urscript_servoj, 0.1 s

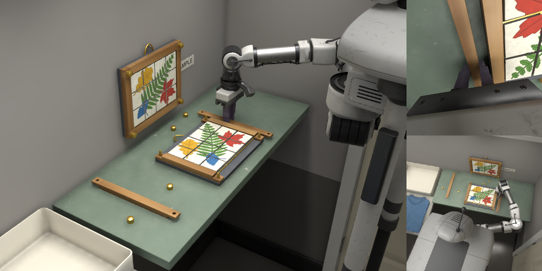R joints 73 97 -95 107 -84 83 30, 695 -161 22, 0 1 -100, -6 100 1, 23. Torso joints 616. Base. Camera -57 1033 827, 50 -69 -53, -81 -59 2
servoj([1.2727, 1.6945, -1.6646, 1.8714, -1.4714, 1.4415, 0.5297])
rq_move(202)
set_torso([0.616])
set_base([0.000, 0.000, 0.0000])

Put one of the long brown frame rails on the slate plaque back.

servoj([1.2757, 1.7117, -1.6430, 1.8746, -1.4496, 1.4571, 0.5302])
rq_move(225)
